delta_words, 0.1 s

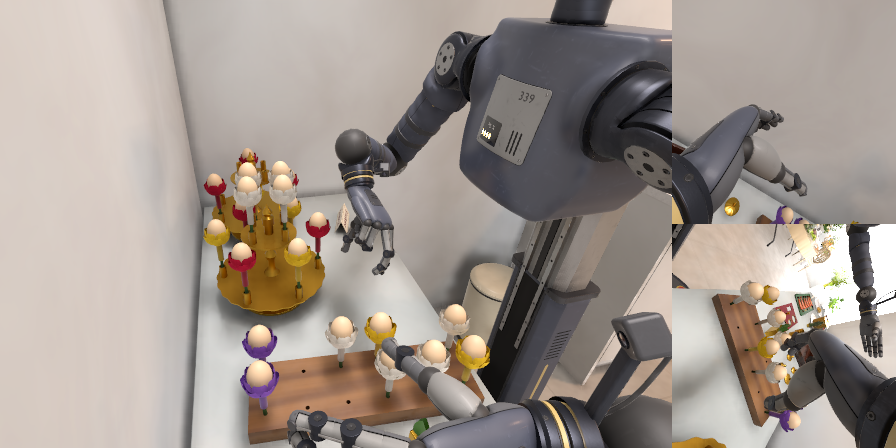R 66 454 601, -29 91 -29, 66 -3 -75, 78, tips 15 0 124, 24 93 126, 6 94 125, -10 40 66, -21 39 59. L 23 284 197, -74 16 65, 67 10 74, 96, tips 15 12 123, 21 -106 124, 4 -106 125, -13 -107 122, -28 -104 102. Base. Camera 691, 2 53 85, 100 -3 0

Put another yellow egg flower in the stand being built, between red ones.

R right 20 down 16 near 48 ccw 8 tipleft 1 close 1t500500500i500500500m500500500r500500500l500500500 L right 0 tipaway 0 B500500500
